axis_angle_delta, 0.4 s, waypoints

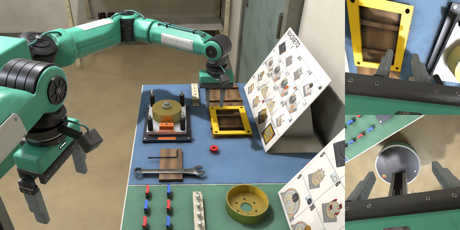R 404 -130 284, 0 0 -100, 0 -100 0, 110. L 533 542 75, 0 -1 -100, -95 -31 0, 37. Base. Camera 730 -471 731, -27 78 -57, 95 31 -2

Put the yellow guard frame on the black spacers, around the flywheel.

right position: 0.0 0.0 0.0; rotation: 0.98 0.14 0.13 0.1
left position: 0.2 0.0 -6.3; rotation: 0.53 -0.85 -0.03 0.4
base: 0.0 0.0 0.0
